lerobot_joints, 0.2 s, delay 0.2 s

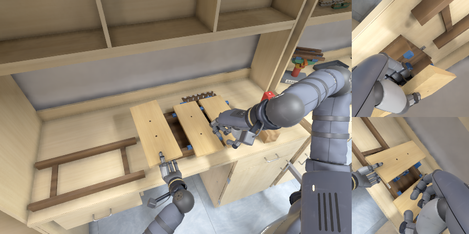R joints 146 35 -87 116 -71 95 -98, 361 -81 1135, 0 0 -100, 100 0 0, 10, tips 18 29 106, 18 65 108, 6 43 74, -10 40 66, -22 39 59. L joints 59 32 -73 125 5 -69 -114, 564 10 914, 87 -39 30, -28 12 95, 11, tips 17 -35 124, 22 -61 124, 3 -61 125, -13 -59 120, -28 -57 108. Torso joints 534. Base. Camera 194 279 1624, 50 -47 -72, -68 -73 1
{"right_j1.pos": 145.6, "right_j2.pos": 35.4, "right_j3.pos": -87.3, "right_j4.pos": 116.4, "right_j5.pos": -70.5, "right_j6.pos": 94.9, "right_j7.pos": -97.6, "right_grip.pos": 11, "right_thumb_x.pos": 17.5, "right_thumb_y.pos": 29.1, "right_thumb_z.pos": 106.3, "right_index_x.pos": 17.7, "right_index_y.pos": 65.2, "right_index_z.pos": 107.8, "right_middle_x.pos": 6.2, "right_middle_y.pos": 43.3, "right_middle_z.pos": 74.2, "right_ring_x.pos": -9.8, "right_ring_y.pos": 39.9, "right_ring_z.pos": 66.1, "right_little_x.pos": -21.7, "right_little_y.pos": 39.1, "right_little_z.pos": 59.4, "left_j1.pos": 58.8, "left_j2.pos": 32.4, "left_j3.pos": -73.2, "left_j4.pos": 125.1, "left_j5.pos": 4.8, "left_j6.pos": -69.3, "left_j7.pos": -113.6, "left_grip.pos": 11, "left_thumb_x.pos": 16.8, "left_thumb_y.pos": -35.0, "left_thumb_z.pos": 124.2, "left_index_x.pos": 21.6, "left_index_y.pos": -60.9, "left_index_z.pos": 124.4, "left_middle_x.pos": 3.0, "left_middle_y.pos": -60.5, "left_middle_z.pos": 125.5, "left_ring_x.pos": -12.5, "left_ring_y.pos": -58.5, "left_ring_z.pos": 120.4, "left_little_x.pos": -27.6, "left_little_y.pos": -57.3, "left_little_z.pos": 108.2, "t1.pos": 533.9, "forward.pos": 0.0, "left.pos": 0.0, "turn_left.pos": 0.0}

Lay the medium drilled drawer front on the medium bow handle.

{"right_j1.pos": 145.7, "right_j2.pos": 35.2, "right_j3.pos": -87.3, "right_j4.pos": 116.4, "right_j5.pos": -70.4, "right_j6.pos": 94.9, "right_j7.pos": -97.5, "right_grip.pos": 10, "right_thumb_x.pos": 17.5, "right_thumb_y.pos": 29.2, "right_thumb_z.pos": 106.3, "right_index_x.pos": 17.7, "right_index_y.pos": 65.3, "right_index_z.pos": 107.8, "right_middle_x.pos": 6.1, "right_middle_y.pos": 43.3, "right_middle_z.pos": 74.3, "right_ring_x.pos": -9.9, "right_ring_y.pos": 39.8, "right_ring_z.pos": 66.0, "right_little_x.pos": -21.2, "right_little_y.pos": 39.0, "right_little_z.pos": 59.0, "left_j1.pos": 56.6, "left_j2.pos": 21.7, "left_j3.pos": -77.2, "left_j4.pos": 119.5, "left_j5.pos": -2.2, "left_j6.pos": -73.7, "left_j7.pos": -111.6, "left_grip.pos": 0, "left_thumb_x.pos": 18.0, "left_thumb_y.pos": -73.0, "left_thumb_z.pos": 103.2, "left_index_x.pos": 20.3, "left_index_y.pos": -41.8, "left_index_z.pos": 117.0, "left_middle_x.pos": 4.4, "left_middle_y.pos": -46.7, "left_middle_z.pos": 119.7, "left_ring_x.pos": -12.1, "left_ring_y.pos": -56.3, "left_ring_z.pos": 119.5, "left_little_x.pos": -27.6, "left_little_y.pos": -57.4, "left_little_z.pos": 108.2, "t1.pos": 534.1, "forward.pos": 0.0, "left.pos": 0.0, "turn_left.pos": 0.0}
